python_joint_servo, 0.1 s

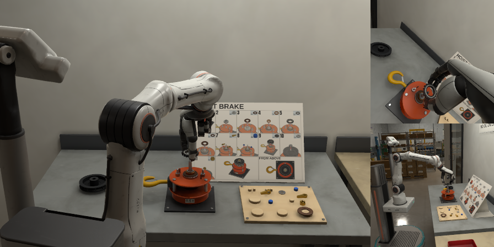R joints 10 1 98 11 59 -62, 627 -2 1008, 1 0 -100, 91 42 1, 47, tips 21 32 177, 34 100 178, 8 100 178, -14 61 79, -31 60 72. Torso joints 357. Base. Camera -734 -374 1648, 90 26 -36, 27 -96 0
arm.servo_j([0.171, 0.025, 1.719, 0.185, 1.038, -1.087])
arm.gripper.move(0.047)
arm.move_thumb(0.021, 0.032, 0.177)
arm.move_index(0.034, 0.100, 0.178)
arm.move_middle(0.008, 0.100, 0.178)
arm.move_ring(-0.014, 0.061, 0.079)
arm.move_little(-0.031, 0.060, 0.072)
torso.move(0.357)
base.move(0.000, 0.000, 0.000)

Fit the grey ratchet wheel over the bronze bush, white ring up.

arm.servo_j([0.172, 0.025, 1.730, 0.194, 1.026, -1.092])
arm.gripper.move(0.032)
arm.move_thumb(0.022, 0.044, 0.175)
arm.move_index(0.033, 0.092, 0.177)
arm.move_middle(0.009, 0.095, 0.176)
arm.move_ring(-0.014, 0.062, 0.079)
